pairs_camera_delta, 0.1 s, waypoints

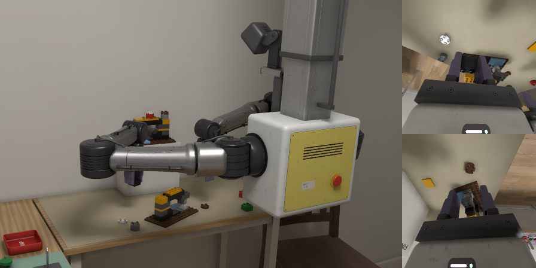R 14 153 1887, -6 97 24, 68 22 -70, 44. L -237 159 1794, -6 97 24, 60 -16 78, 30. Base. Camera 734, 5 -97 -24

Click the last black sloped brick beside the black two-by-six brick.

R: position x=+64 y=-9 z=+53 rotation rx=-0.5 ry=+6.2 rz=+1.3 | L: position x=+100 y=-3 z=+33 rotation rx=-2.5 ry=+44.5 rz=+11.0 grip=-29
